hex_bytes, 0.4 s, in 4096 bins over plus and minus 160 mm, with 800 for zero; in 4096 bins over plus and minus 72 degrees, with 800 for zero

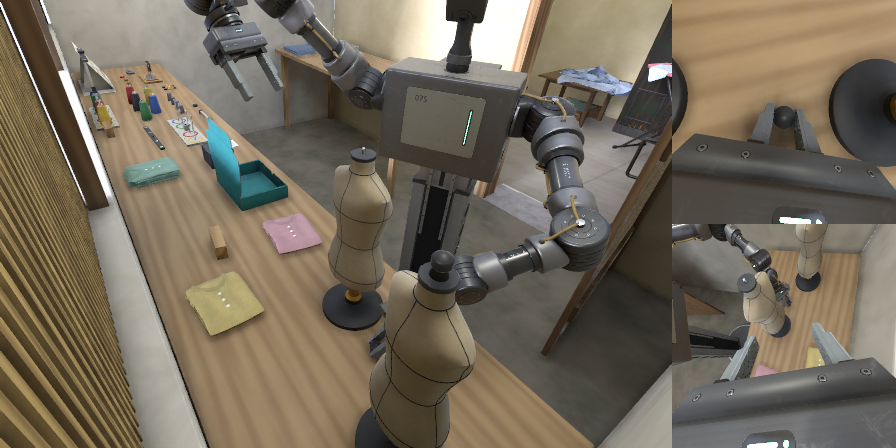R -140 221 762, 51 78 -36, -57 0 -82, 74. L 114 778 574, -57 82 -3, -5 1 100, 27. Camera 1582, 1 58 81, 100 -2 0

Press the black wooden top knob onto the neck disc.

80080080080080080052A8A2800713800800800FCB
